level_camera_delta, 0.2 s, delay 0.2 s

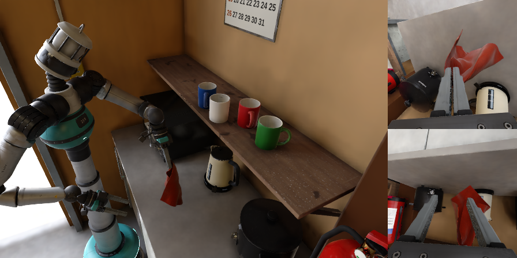R -304 906 692, 85 52 10, -13 2 99, 56. L -106 743 792, 23 91 -35, -35 41 84, 2. Camera 1055, 0 57 82, 100 0 0

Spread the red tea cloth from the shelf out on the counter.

R573495536487522500497 L500500501500500500498
